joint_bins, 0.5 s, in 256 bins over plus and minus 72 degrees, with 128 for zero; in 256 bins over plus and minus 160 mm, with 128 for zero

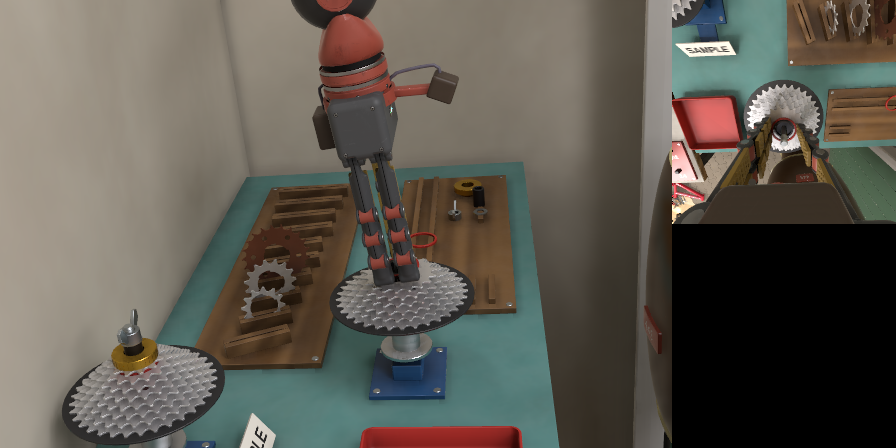R joints -5 -14 68 82 1 50 9, 472 41 145, -11 1 -99, -9 -100 0, 40. Torso joints 254. Base. Camera 446 867 577, 9 -90 -43, -99 -4 -12

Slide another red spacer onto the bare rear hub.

127 118 136 131 125 118 131 67 128 128 128 128
